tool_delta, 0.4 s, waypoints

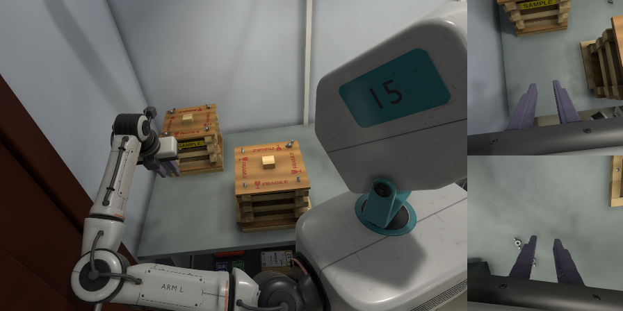R 336 710 856, 0 100 0, -97 0 23, 32. L -275 576 614, -1 92 39, 100 -1 3, 31. Base. Camera 846, -9 66 75, 99 14 0

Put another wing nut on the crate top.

R447429578500500444500 L500500500 B500500500
